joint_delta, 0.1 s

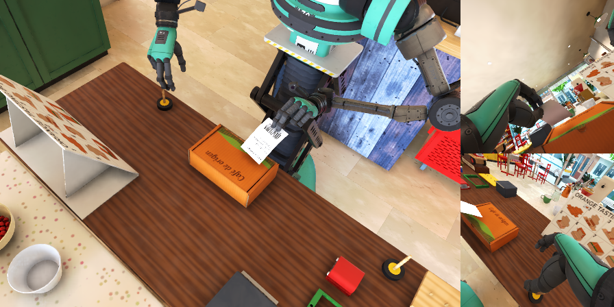R joints 115 81 -121 127 81 -41 35, 419 -201 1061, -8 25 -96, 95 32 1, 73, tips 15 3 124, 24 91 125, 6 90 125, -10 41 66, -22 39 59. L joints 15 59 -78 131 92 78 -70, 360 119 1036, 94 -9 -34, -34 3 -94, 0, tips 16 -40 123, 23 -54 125, 6 -55 124, -10 -42 59, -21 -41 54. Torso joints 359. Base. Camera 962 379 1750, -50 -34 -80, -63 78 6

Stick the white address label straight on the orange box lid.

R500504500501501499496501t500500500i500500500m500500500r500500500l500500500 L500499499501499500497501t500500500i500500500m500500500r500500500l501501501 B500500500
